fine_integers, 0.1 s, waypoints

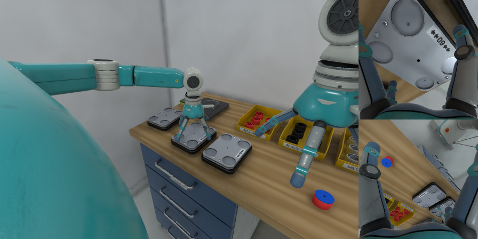R 430 -218 219, 0 0 -100, 0 100 0, 126, tips 0 -77 121, 97 0 108, 0 88 114, -99 0 106. L 560 151 47, 0 0 -100, 0 -100 0, 126, tips 0 73 123, 96 0 109, 0 -73 123, -96 0 109. Camera 109 -220 438, 61 61 -50, 68 -73 -6
43032,-21807,21943,-50,31399,50,12610,0,-7672,12134,9657,0,10775,0,8795,11444,-9874,0,10610,55953,15131,4683,31413,21,-28,12610,0,7263,12319,9620,0,10854,0,-7280,12308,-9619,0,10854

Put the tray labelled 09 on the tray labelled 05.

43036,-21768,21873,-18,31426,8,12610,0,-7620,12155,9719,0,10736,0,8803,11437,-10005,0,10467,55954,15128,3483,31410,21,-16,12610,0,7274,12311,9529,0,10930,0,-7281,12308,-9528,0,10930
